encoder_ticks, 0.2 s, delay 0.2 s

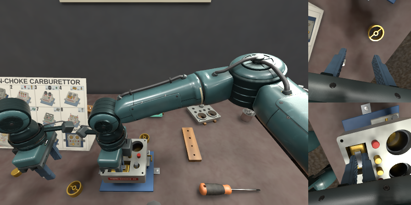R joints 98 -4 -104 95 97 -75 8, 339 105 107, 0 1 -100, 100 -2 0, 11. L joints 97 77 -105 128 86 -82 -26, 341 307 106, 0 0 -100, -97 -23 0, 54. Torso joints 376. Base. Head 0 37. Camera 116 0 518, 80 0 -60, 0 -100 0
3164,2002,867,3128,3153,1199,2141,11,3147,2923,852,3504,3027,1113,1753,54,376,0,0,2048,2047,2469

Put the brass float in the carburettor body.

3169,2004,873,3130,3157,1194,2141,26,3147,2923,852,3504,3027,1113,1753,54,376,0,0,2048,2047,2469
